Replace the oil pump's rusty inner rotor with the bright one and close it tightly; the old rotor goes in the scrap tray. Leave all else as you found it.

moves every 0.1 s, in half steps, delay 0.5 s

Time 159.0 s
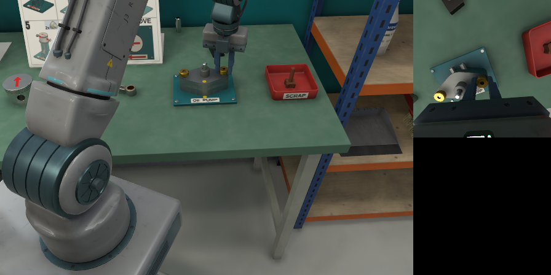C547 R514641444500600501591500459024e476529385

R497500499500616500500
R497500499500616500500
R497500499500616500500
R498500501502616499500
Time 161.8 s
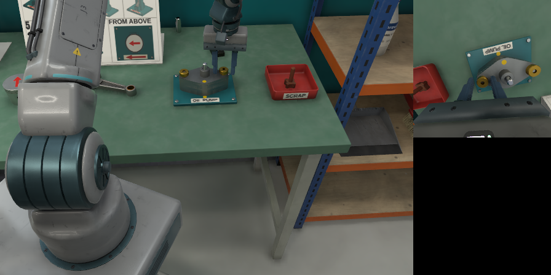C547 R513641444500600500401500488038e456536397

R501500502500384500500
R500500500501384502500
R500500500500384500500
R500500500500384500500
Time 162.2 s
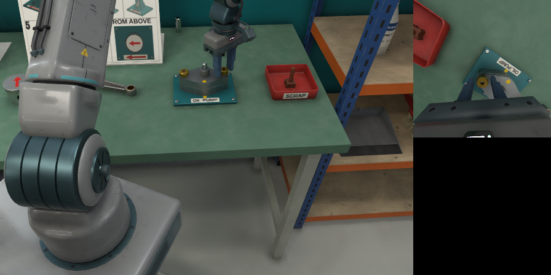C547 R513641444500600500441500419038e462532393

R497500499498384501500
R499500498498382501500
R500500500500382500500
R500500500500384500500
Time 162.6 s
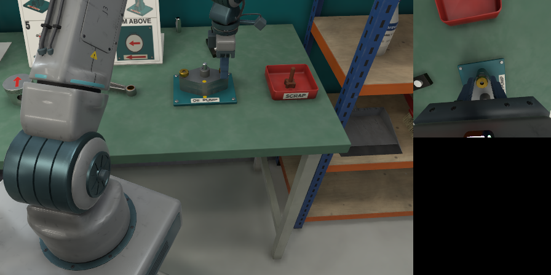C547 R514641444500600500520500402038e470530389

R500498500500384500500
R500500500500384500500
R500500500500384500500
R502500499500384500500
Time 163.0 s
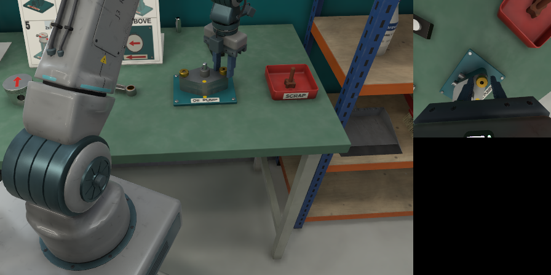C547 R513641444500600500586500449038e477529385

R502500499500384500500e531504485
R502500499500384500500
R498500501500382500500
R500500500500382500500
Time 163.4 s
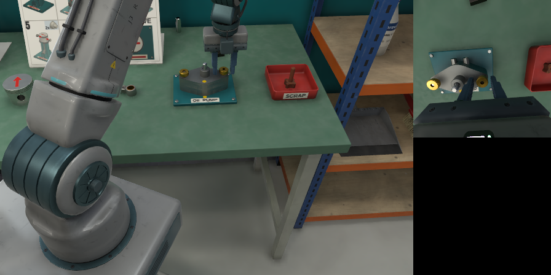C547 R514641444500600500596500528038e484529381

R500500500500384500500
R500502500500384500500
R500500500500384500500
R499500498500384500500
